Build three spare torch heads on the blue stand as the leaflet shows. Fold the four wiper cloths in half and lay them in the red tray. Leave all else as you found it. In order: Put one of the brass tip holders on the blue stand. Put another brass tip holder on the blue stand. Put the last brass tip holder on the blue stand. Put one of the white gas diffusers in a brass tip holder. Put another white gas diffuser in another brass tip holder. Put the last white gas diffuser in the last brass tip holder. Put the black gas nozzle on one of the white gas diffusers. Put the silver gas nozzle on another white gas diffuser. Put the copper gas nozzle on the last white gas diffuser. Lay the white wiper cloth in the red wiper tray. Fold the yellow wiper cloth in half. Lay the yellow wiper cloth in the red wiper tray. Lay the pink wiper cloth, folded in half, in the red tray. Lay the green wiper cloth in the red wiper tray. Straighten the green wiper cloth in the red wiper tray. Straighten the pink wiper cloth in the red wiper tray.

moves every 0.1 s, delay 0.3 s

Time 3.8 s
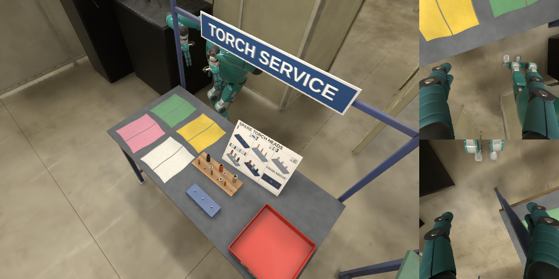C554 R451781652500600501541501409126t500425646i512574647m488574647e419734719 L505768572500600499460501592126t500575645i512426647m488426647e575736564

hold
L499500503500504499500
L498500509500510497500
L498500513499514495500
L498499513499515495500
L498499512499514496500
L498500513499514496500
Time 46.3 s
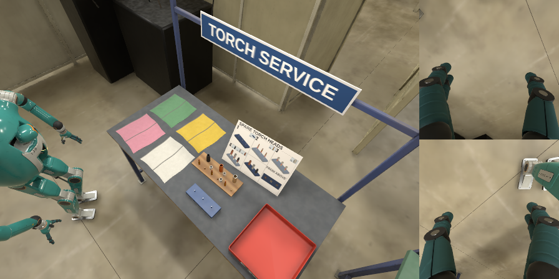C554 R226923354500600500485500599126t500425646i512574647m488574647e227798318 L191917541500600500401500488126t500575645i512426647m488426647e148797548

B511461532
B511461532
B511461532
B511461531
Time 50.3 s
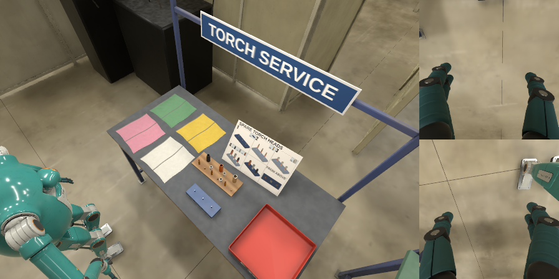C554 R337923296500600500436500577126t500425646i512574647m488574647e354798265 L210917438500600500422500438126t500575645i512426647m488426647e169797424

B504465506
B504463506
B504462506
B505461506
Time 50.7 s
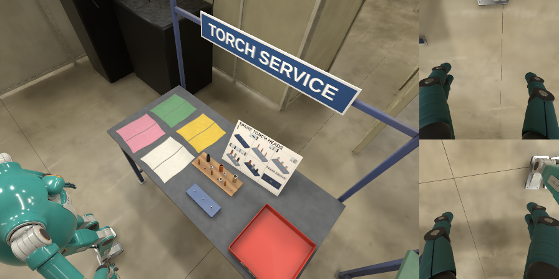C554 R348923287500600500434500576126t500425646i512574647m488574647e366798257 L219917427500600500423500437126t500575645i512426647m488426647e178797412

B505462506
B504462506
B504462506
B504463506
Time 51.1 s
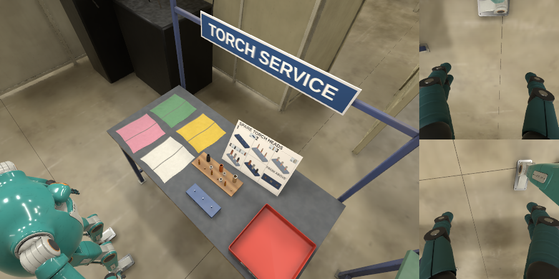C554 R362923277500600500433500574126t500425646i512574647m488574647e380798247 L230917414500600500424500435126t500575645i512426647m488426647e189797399

B504465506
B504466506
B503468505
B503470505
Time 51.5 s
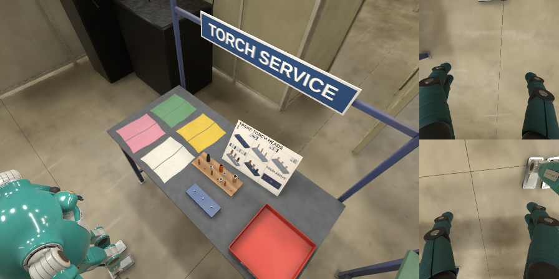C554 R376923267500600500432500573126t500425646i512574647m488574647e394798238 L241917402500600500425500434126t500575645i512426647m488426647e201797386

B503472504
B503474504
B503477504
B502480503
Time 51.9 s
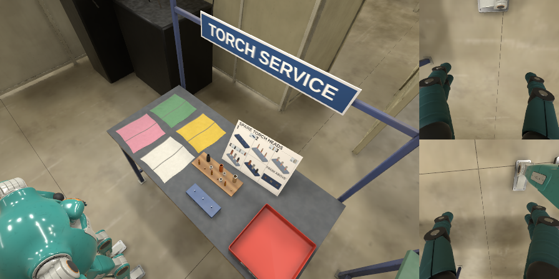C554 R388923259500600500430500572126t500425646i512574647m488574647e407798230 L251917392500600500426500433126t500575645i512426647m488426647e211797375

B502483502
B501487502
B501490502
B501493501
